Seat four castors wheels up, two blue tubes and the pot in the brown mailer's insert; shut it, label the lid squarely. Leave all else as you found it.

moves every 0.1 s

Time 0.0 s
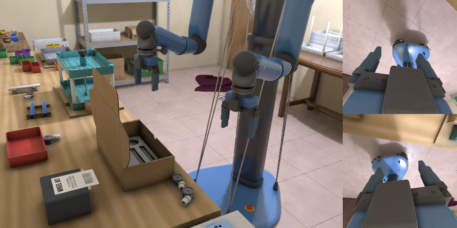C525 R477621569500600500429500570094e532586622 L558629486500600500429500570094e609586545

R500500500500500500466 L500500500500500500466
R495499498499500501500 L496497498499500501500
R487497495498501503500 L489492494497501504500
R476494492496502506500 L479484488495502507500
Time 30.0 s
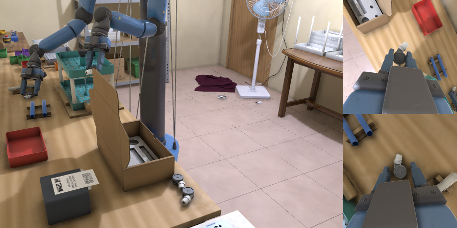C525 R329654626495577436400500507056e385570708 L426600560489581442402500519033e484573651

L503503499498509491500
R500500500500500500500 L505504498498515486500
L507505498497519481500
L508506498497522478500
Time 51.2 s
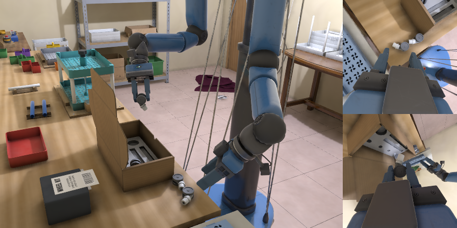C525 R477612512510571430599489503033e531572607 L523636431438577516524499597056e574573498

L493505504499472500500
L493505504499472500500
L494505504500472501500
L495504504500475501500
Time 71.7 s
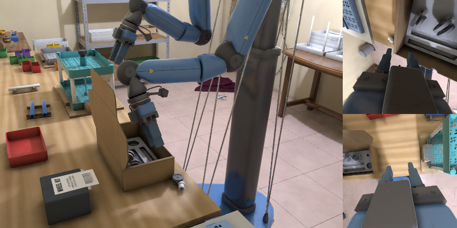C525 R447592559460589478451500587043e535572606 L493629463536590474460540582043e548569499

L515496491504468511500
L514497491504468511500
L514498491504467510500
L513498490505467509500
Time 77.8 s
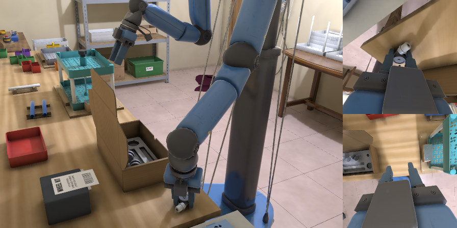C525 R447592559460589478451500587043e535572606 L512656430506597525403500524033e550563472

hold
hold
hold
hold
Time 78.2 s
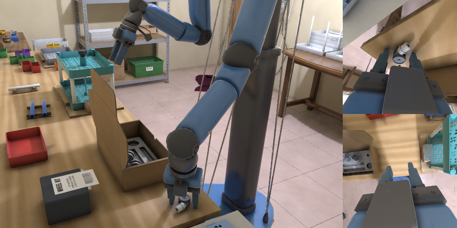C525 R447592559460589478451500587043e535572606 L512656430506597525403500524056e550563472

L500500500497500501500
L500500500493500502500
L500500499487500503500
L500499498481501505500
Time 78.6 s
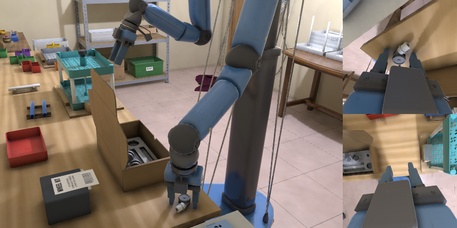C525 R447592559460589478451500587043e535572606 L511656429504599515403500524056e554567479

L500498498476500506500
L500497497474500506500
L500498497473500507500
L499499497473500507500
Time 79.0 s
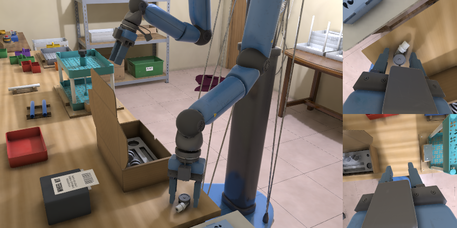C525 R447592559460589478451500587043e535572606 L511655428494597477403500524056e567572497

L500500497474500506500
L500499497475500506500
L499499498479500506500
L499499500485500504500
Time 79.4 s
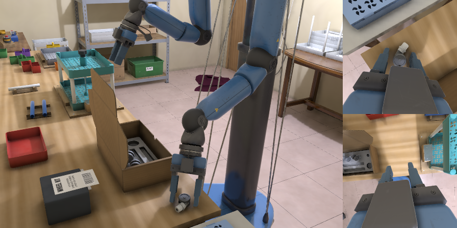C525 R447592559460589478451500587043e535572606 L511655427486582444403500524056e576573506

L499499500492500502500
L500500500497500501500
hold
hold
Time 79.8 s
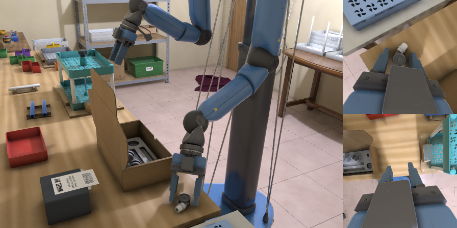C525 R447592559460589478451500587043e535572606 L511655427484577438403500524056e577573507

hold
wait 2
L501500499
hold
hold
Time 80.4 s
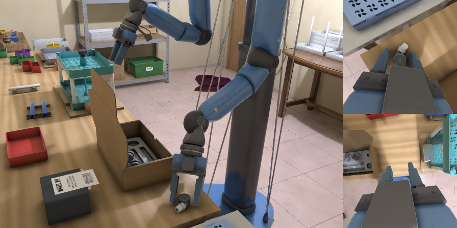C525 R447592559460589478451500587043e535572606 L511655427484577438403500524056e577573507

hold
L500499502500500500470
L501499503
hold
hold
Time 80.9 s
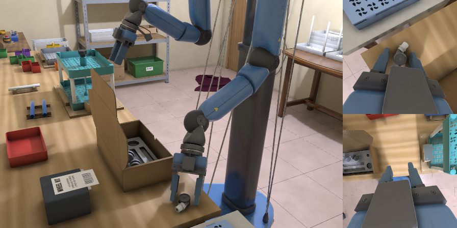C525 R447592559460589478451500587043e535572606 L511655428484577438403500524053e577573507

hold
hold
hold
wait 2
L500498500500500500490
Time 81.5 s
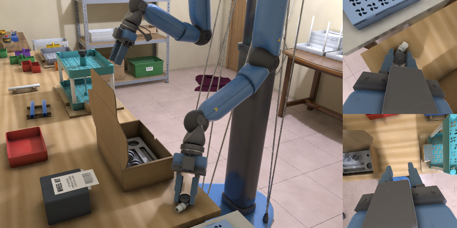C525 R447592559460589478451500587043e535572606 L511655428484577438403500524033e577573507

L500491500
L499483500
L498474502501498501500
L497467505503496502500
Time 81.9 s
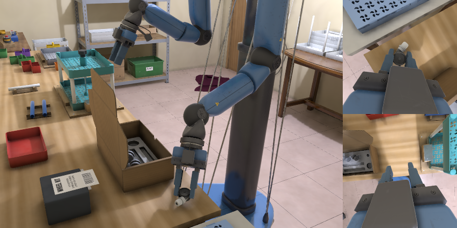C525 R447592559460589478451500587043e535572606 L511649428484577438403499524033e580573509

L491465515508490505500
L484467525513484509500
L478470533515482511500
L475474536515483512500
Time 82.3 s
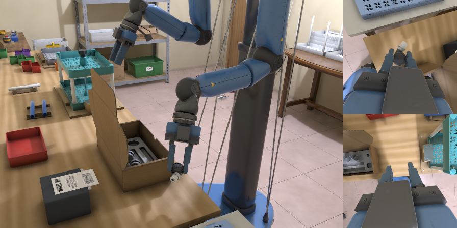C525 R447592559460589478451500587043e535572606 L505633438486585449401485502033e581573509

L472477537515484514500
L469480537516484516500
L465484537519486517500
L463487538522488517500
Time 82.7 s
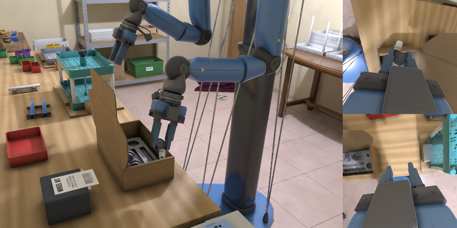C525 R447592559460589478451500587043e535572606 L492624454476591467409467474033e578573507

L464488539525491516500
L466490540528494516500
L469493542529495516500
L470496544529494515500
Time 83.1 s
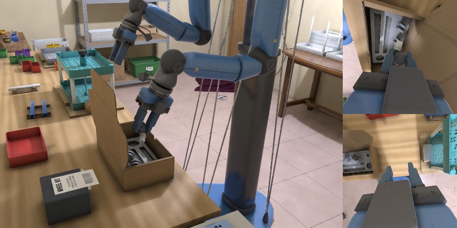C525 R447592559460589478451500587043e535572606 L477620472457590500422463450033e575573505

L471502545529493512500
L470508545529493509500
L468511542530495505500
L467512538531498502500
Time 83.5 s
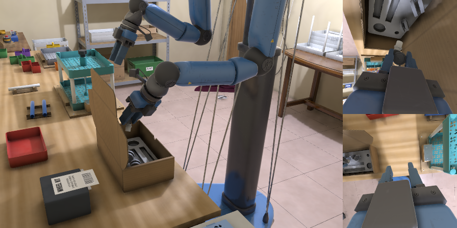C525 R448592559460589478451500587043e535572606 L466622489445579528431476431033e570573503

L471517528526501501500
L479522518518501500500
L489522508509501500500
L497518502503500500500
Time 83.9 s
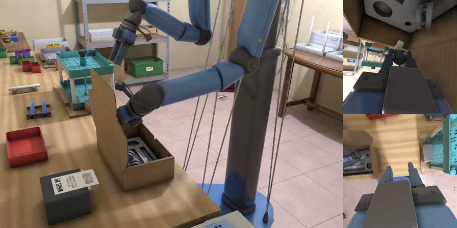C525 R447592559460589478451500587043e535572606 L455631501445564553430500428033e559571499

L500510500
hold
hold
hold
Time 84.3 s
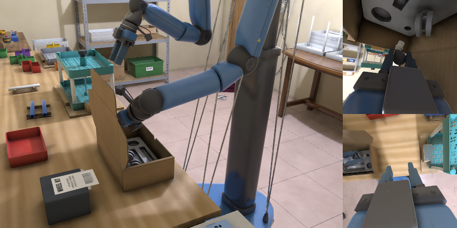C525 R447592559460589478451500587043e535572606 L455633501444564553431500428033e558571498

hold
hold
L500500500
hold
hold
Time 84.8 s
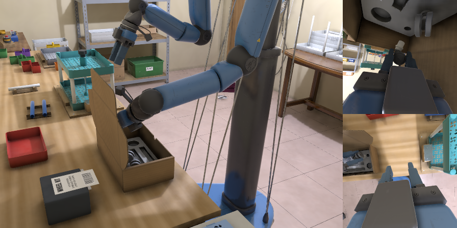C525 R447592559460589478451500587043e535572606 L455633501445564553431500428033e558571498

L497506496
L495513492501500501500
L496516493
L498515496500499500500
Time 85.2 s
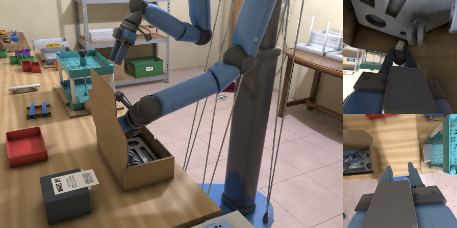C525 R447592559460589478451500587043e535572606 L453638498444563554431500428033e554570496

L499512498
L501510500
L501507500
L500506499
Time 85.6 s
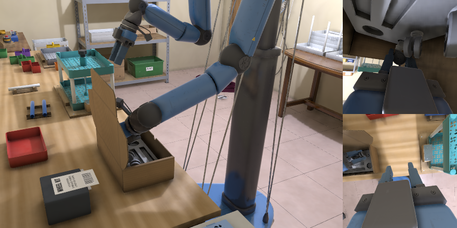C525 R447592559460589478451500587043e535572606 L453643498444563553431500427033e551569495

L498505498
L498506497
L497505497
L497505497
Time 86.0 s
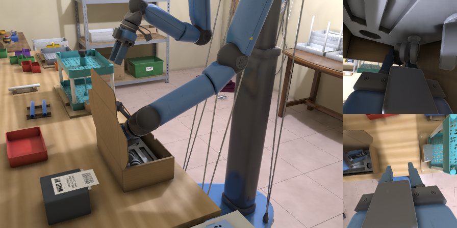C525 R447592559460589478451500587043e535572606 L452645497444563553431500427033e549568494

L498505497
L498506497
hold
hold
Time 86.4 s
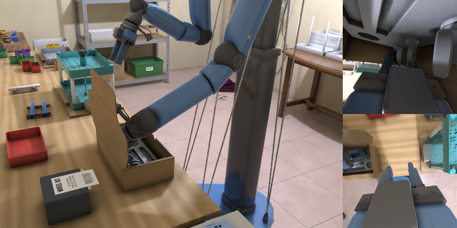C525 R448592559460589478451500587043e535572606 L451646496444562554431501428033e546567492

L499504499
hold
L499500500500500500500
hold
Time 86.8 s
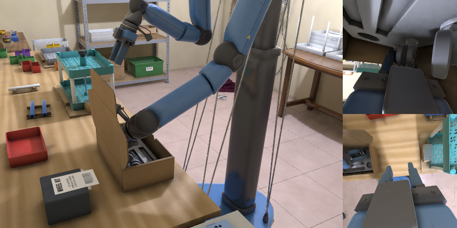C525 R448592559460589478451500587043e535572606 L451646496444562555431501428033e546567492

hold
L500500500
hold
L501500500499500500510
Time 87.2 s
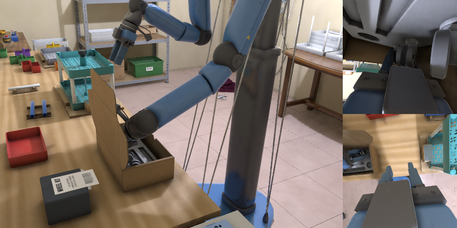C525 R447592559460589478451500587043e535572606 L451646496444562555431501428033e546567492

R496499504500503499500
R491499509499508499500 L500500500500500500500
R483498517497515498500
R475497527496522497500 L500500500
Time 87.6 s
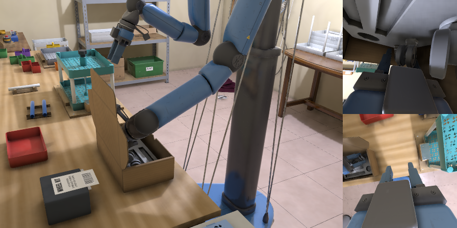C525 R443591563459589481463503593043e533572604 L451646496444562555431501428043e546567492

R470496534496527496500
R469496537496530496500
R469495538495531497500
R469494539494531497500
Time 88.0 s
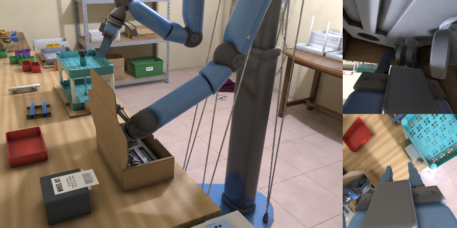C525 R430590579459591492506511599043e523573600 L451646496444563554431501428043e546567492

R469494540494531497500
R470494540494530498500
R472493540494530498500 L502495498499500500500
R473493540494529498500 L504489496
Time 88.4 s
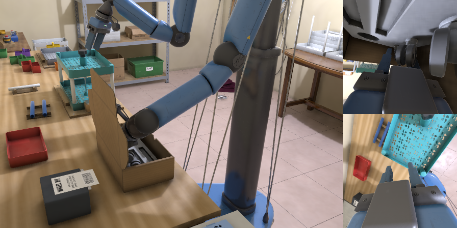C525 R417587596461592502550520584043e509572599 L451645496444563554431501428043e547568492

R474492541494529499500 L508481493499501501500
R475491542493529499500 L512473490498502501500
R475490541493528499500 L518471489492507502500
R475490541493528498500 L524475489483515505500
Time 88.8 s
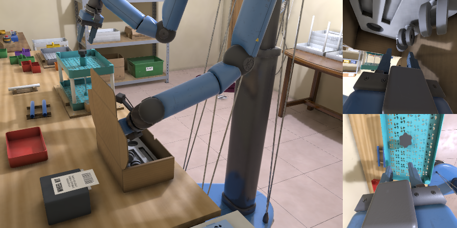C525 R407584612465593507578525557043e494569602 L455637492445564553429497430043e556570495

R477490540494527499500 L527480487478521506500
R480490537494525499500 L525484486476523506500
R484491530495520499500 L522484485475524506500
R489493521497514500500 L522483484475524506500
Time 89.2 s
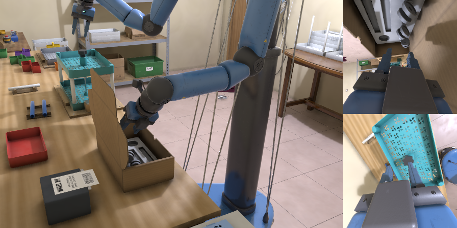C525 R396579631471595511595527516043e481563609 L468627486455578544412468465043e563572499

R495496512499507501500 L523481483475523505500
L527480484475523504500
R501499500500500500500 L529479484475524504500
L531478485475524503500
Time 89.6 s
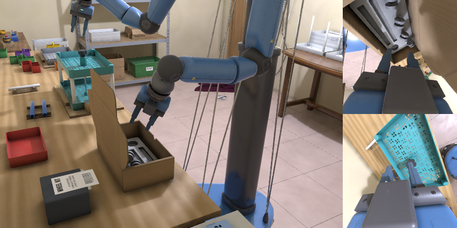C525 R395578634472595511596527510043e479562610 L479618478461588526410457512043e571573503

L530476485474523503500
L527475484474523502500
L524473482474523501500
L521471481474523501500
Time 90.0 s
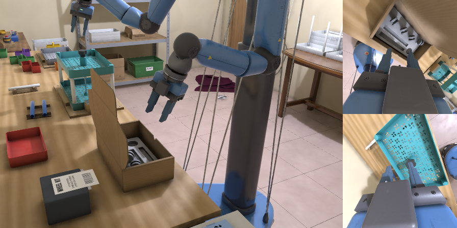C525 R395578634472595511596527510043e479562610 L490608472463593506422465551043e580573508

L520470482475522501500
L520471483476521500500
L518475487479517499500
L513482492485511498500
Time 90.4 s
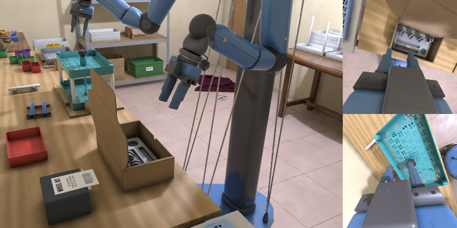C525 R395578634472595511596527510043e479562610 L500594464460590482446493584043e587572512

L507490495492506499500
L502496498
hold
hold
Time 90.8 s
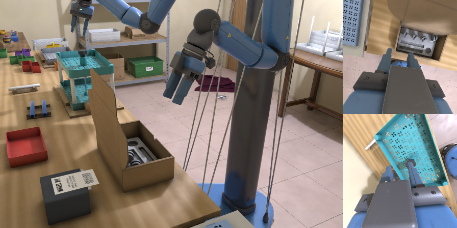C525 R395578634472595511596527510043e479562610 L502592463460589478451499587043e588572513

hold
B500498503
B500494512
B500488524
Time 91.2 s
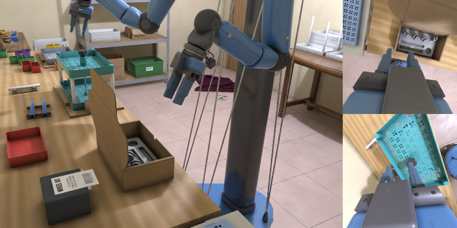C525 R394578632471595511596527511043e478562610 L503592462460589478450499586043e588572514

B501481536
B501476546
B502471555
B503467563
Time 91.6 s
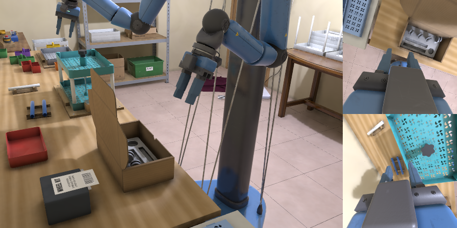C525 R380578616470595507593527524043e467562606 L511592463464589472438499579043e589572526

B503464569
B503463574
B503462576
B504461577
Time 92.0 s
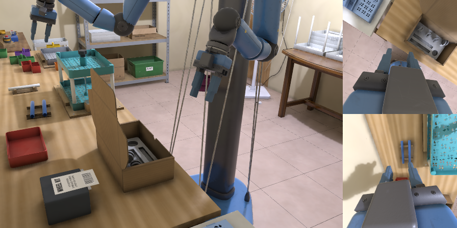C525 R363578587470595500585527544043e450562596 L525592467471589465422499563043e586572545

B504462575
B503464572
B502466566
B502469560
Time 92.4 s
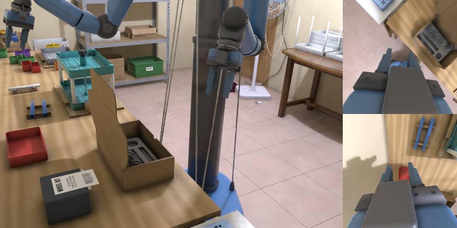C525 R352579555470595494574527562043e436562583 L537592473479589459410499544043e580572563

B502474552
B502479542
B501485530
B500491519
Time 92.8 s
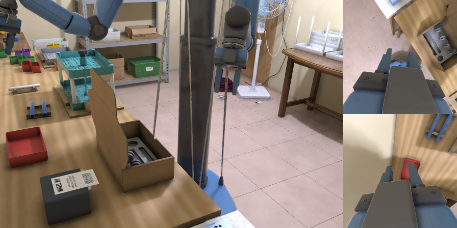C525 R349579535472595490565527571043e428562573 L543592478485589457405499532043e574572573

hold
hold
hold
L501500500
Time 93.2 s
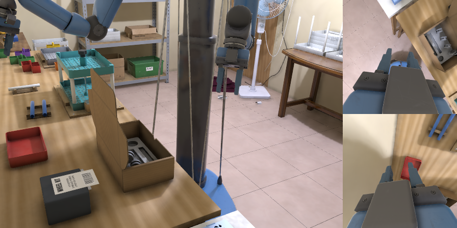C525 R350578533471595489564527572043e428562572 L544592478485589457405499531043e574572574

hold
L499500500500500499500
hold
hold
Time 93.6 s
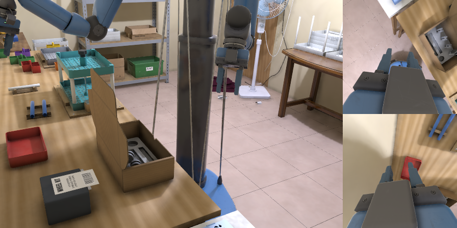C525 R350579533472595489564527572043e428562572 L544592478486589457405500531043e574572574

hold
R500505505500501499500
R498514510501503497500
R496524517501506496500
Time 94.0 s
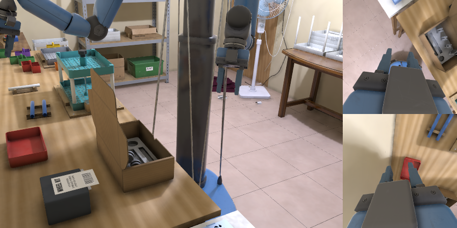C525 R350581535473596490566525571043e428562573 L544592478486589457405500531043e574572574

R494531523501508495500
R495535527501508493500
R497537529502509493500
R498538530502509494500
